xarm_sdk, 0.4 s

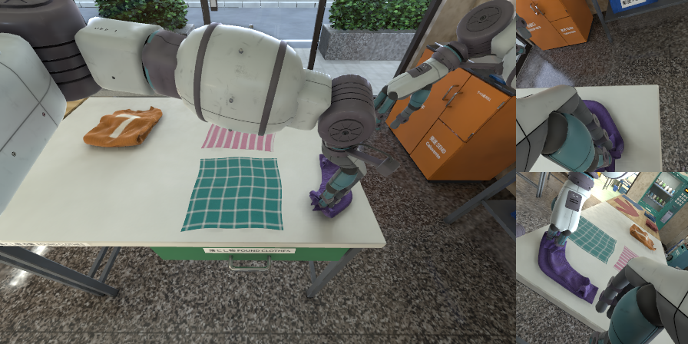R 742 -377 937, 0 1 -100, -3 100 1, 31, tips 21 32 153, 30 83 155, 6 84 154. L 527 -175 858, -20 28 -94, -55 76 35, 0, tips 20 -47 154, 30 -64 155, 6 -62 153. Base. Head 0 48. Camera 244 0 1275, 67 0 -74, 0 -100 0
right.set_servo_cartesian([742.5, -377.1, 936.5, 179.7, 0.1, -178.2])
right.set_gripper_position(221)
right.move_thumb(21.1, 32.2, 153.0)
right.move_index(29.6, 83.2, 154.6)
right.move_middle(5.5, 83.9, 154.4)
left.set_servo_cartesian([526.7, -174.9, 857.5, 159.7, -0.1, -144.3])
left.set_gripper_position(0)
left.move_thumb(20.2, -47.1, 153.9)
left.move_index(29.8, -64.1, 155.4)
left.move_middle(6.2, -62.4, 153.4)
base.move(0.0, 0.0, 0.0)
head.move(0.1, 48.0)

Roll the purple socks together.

right.set_servo_cartesian([742.5, -377.3, 936.4, 179.7, 0.1, -178.2])
right.set_gripper_position(220)
right.move_thumb(21.1, 32.3, 153.0)
right.move_index(30.0, 83.5, 154.2)
right.move_middle(5.8, 84.3, 153.8)
left.set_servo_cartesian([536.4, -188.6, 863.3, 147.1, -0.1, -144.3])
left.move_thumb(25.8, -82.9, 138.2)
left.move_index(28.4, -39.8, 144.5)
left.move_middle(6.8, -53.2, 148.5)
base.move(0.0, 0.1, 0.0)
